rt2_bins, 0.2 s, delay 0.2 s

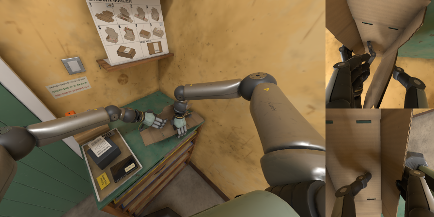R 546 -245 861, -2 -1 -100, -97 -23 2, 39, tips 0 -29 145, 23 28 147, 0 28 146, -23 28 146. L 602 -146 952, 20 -79 -58, 96 27 -4, 44, tips 0 31 145, 23 -31 147, 0 -31 146, -23 -31 147. Base. Head -16 41. Camera 134 -23 1468, 73 -21 -66, -28 -96 0

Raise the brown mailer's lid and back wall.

0 128 128 128 128 128 128 158 128 127 128 128 128 128 128 128 128 128 128 128 140 138 130 125 149 143 168 128 128 128 128 128 128 128 128 128 128 128 128 128 128 128 128 128
